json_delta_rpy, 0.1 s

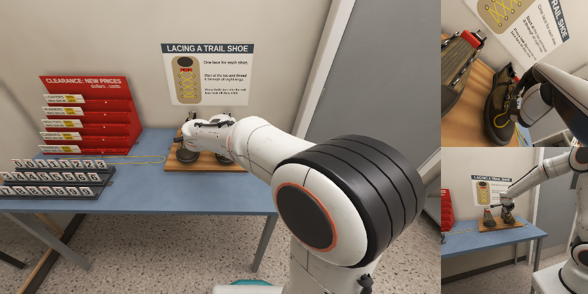R 678 151 101, 34 -32 -88, 90 -17 41, 4, tips 25 48 155, 25 85 157, 9 62 105, -14 58 93, -30 56 85. Base. Camera 27 158 587, 78 1 -63, 2 -100 0

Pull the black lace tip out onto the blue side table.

{"arm": {"position": {"x": 2.6, "y": 6.2, "z": -3.5}, "rotation": {"roll": -2.7, "pitch": -3.0, "yaw": 0.5}}}
